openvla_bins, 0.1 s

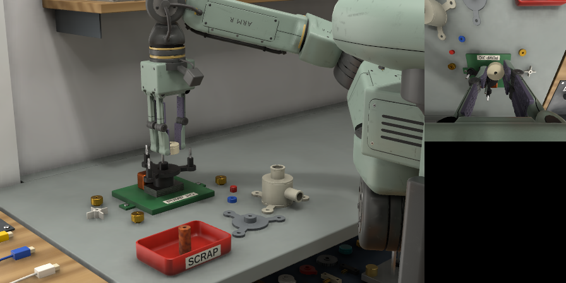R -77 -1 1178, 1 97 26, -76 18 -63, 31. Camera 444, -1 -96 -27

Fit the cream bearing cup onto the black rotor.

124 118 137 128 128 128 50
